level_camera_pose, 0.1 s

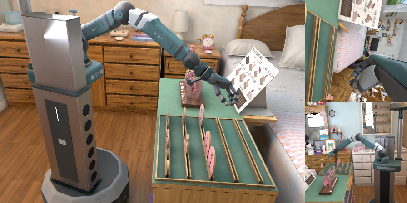R 335 492 892, 28 63 -72, 93 0 36, 8, tips 15 35 124, 21 58 125, 4 59 125. Base. Camera 706, 2 49 87, 100 -3 0
R584623473528563428593500536008t500500500i500500500m500500500 B500500500

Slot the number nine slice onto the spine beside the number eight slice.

B549498439
